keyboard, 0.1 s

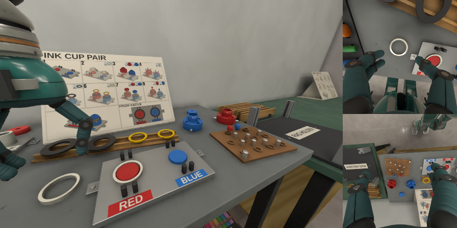R 265 -98 189, 1 100 1, -92 2 -39, 126, tips 0 -75 146, 12 74 147, -12 74 147. L -201 129 154, -2 100 -1, 86 2 51, 66, tips 0 43 145, 12 -41 146, -12 -41 146. Base. Head -23 20. Camera 208, 0 34 94, 100 0 0

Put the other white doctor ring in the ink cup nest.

L> a1 f5
